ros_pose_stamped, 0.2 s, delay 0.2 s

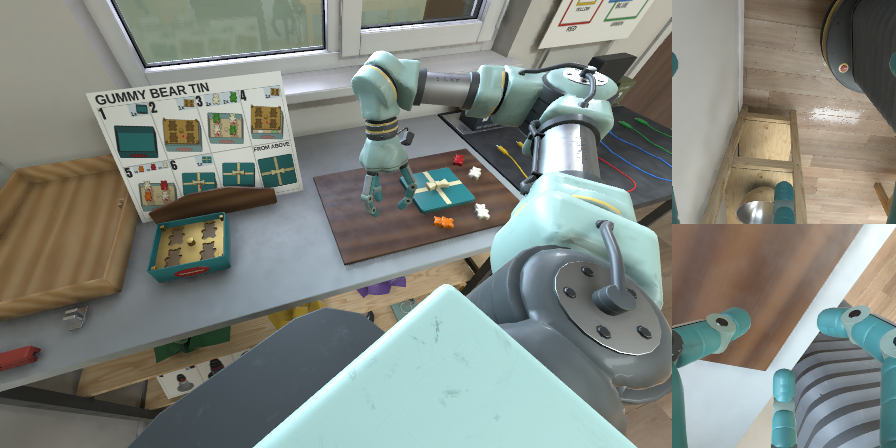R 345 -382 105, -30 4 -95, -89 35 29, 53, tips 0 -34 147, 29 17 147, -30 17 146. L 223 430 168, 0 0 -100, 30 -95 0, 142, tips 0 82 147, 71 -41 147, -71 -41 147. Base. Head -37 50. Camera 85 -47 526, 51 -39 -77, -61 -80 0
right_pose: {position: {x: 0.3451, y: -0.3823, z: 0.1050}, orientation: {x: 0.562, y: -0.813, z: -0.103, w: 0.112}}
right_gripper: {position: 0.0526}
right_thumb: {thumb_x: 0.0000, thumb_y: -0.0344, thumb_z: 0.1465}
right_index: {index_x: 0.0294, index_y: 0.0172, index_z: 0.1465}
right_middle: {middle_x: -0.0298, middle_y: 0.0173, middle_z: 0.1464}
left_pose: {position: {x: 0.2230, y: 0.4297, z: 0.1685}, orientation: {x: 0.989, y: 0.151, z: 0.000, w: 0.002}}
left_gripper: {position: 0.1421}
left_thumb: {thumb_x: 0.0000, thumb_y: 0.0820, thumb_z: 0.1466}
left_index: {index_x: 0.0711, index_y: -0.0411, index_z: 0.1465}
left_middle: {middle_x: -0.0711, middle_y: -0.0411, middle_z: 0.1465}
base: {forward: 0.0000, left: 0.0000, turn_left: 0.000}
head: {pan: -0.652, tilt: 0.875}

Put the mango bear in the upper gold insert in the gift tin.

right_pose: {position: {x: 0.2867, y: -0.4833, z: 0.0829}, orientation: {x: 0.326, y: -0.926, z: -0.084, w: 0.170}}
right_gripper: {position: 0.0530}
right_thumb: {thumb_x: 0.0000, thumb_y: -0.0340, thumb_z: 0.1466}
right_index: {index_x: 0.0288, index_y: 0.0171, index_z: 0.1460}
right_middle: {middle_x: -0.0297, middle_y: 0.0168, middle_z: 0.1463}
